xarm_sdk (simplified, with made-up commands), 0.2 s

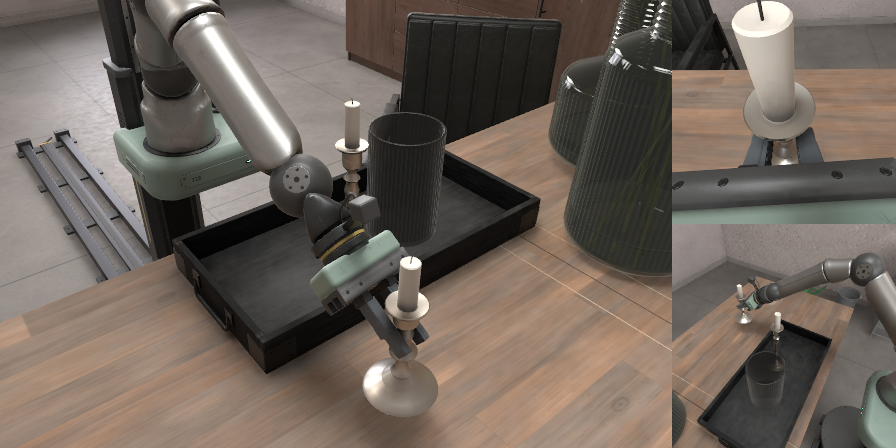R 825 -66 151, 81 9 -58, 11 -99 0, 21. Camera 1159 -414 648, -66 49 -57, 60 80 -1
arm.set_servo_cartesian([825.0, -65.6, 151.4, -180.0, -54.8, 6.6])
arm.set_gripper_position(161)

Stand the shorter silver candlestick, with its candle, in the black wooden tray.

arm.set_servo_cartesian([787.7, -64.2, 175.3, -179.7, -55.3, 9.7])
arm.set_gripper_position(0)
